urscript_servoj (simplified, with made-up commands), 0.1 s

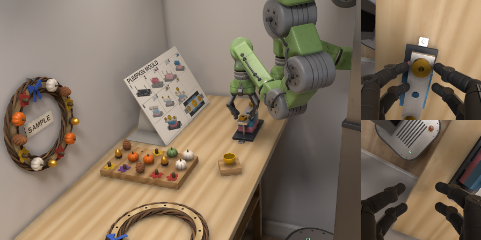R joints -23 -60 67 105 122 145 98, 271 -118 105, 0 0 -100, 69 72 0, 46, tips 18 -31 147, 18 31 147, -18 31 146, -18 -31 147. L joints -30 -38 65 85 118 150 -6, 342 48 96, 0 0 -100, 90 44 0, 37, tips 19 27 147, 18 -26 147, -18 -26 147, -18 26 147. Torso joints 738. Base. Camera -492 1274 818, 62 -65 -44, -75 -65 -9
right: servoj([-0.3981, -1.0537, 1.1690, 1.8316, 2.1253, 2.5376, 1.7153])
right: rq_move(163)
right: set_thumb([0.018, -0.031, 0.147])
right: set_index([0.018, 0.031, 0.147])
right: set_middle([-0.018, 0.031, 0.146])
right: set_ring([-0.018, -0.031, 0.147])
left: servoj([-0.5192, -0.6548, 1.1430, 1.4895, 2.0617, 2.6193, -0.1074])
left: rq_move(180)
left: set_thumb([0.019, 0.027, 0.147])
left: set_index([0.018, -0.026, 0.147])
left: set_middle([-0.018, -0.026, 0.147])
left: set_ring([-0.018, 0.026, 0.147])
set_torso([0.738])
set_base([0.000, 0.000, 0.0000])

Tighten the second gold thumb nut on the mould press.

right: servoj([-0.3983, -1.0523, 1.1661, 1.8321, 2.1268, 2.5357, 1.7171])
right: rq_move(162)
left: servoj([-0.4874, -0.6401, 1.1324, 1.4890, 2.0567, 2.6283, 0.3950])
left: rq_move(181)
left: set_index([0.018, -0.026, 0.146])
left: set_ring([-0.018, 0.026, 0.146])
set_base([0.000, 0.000, -0.0001])
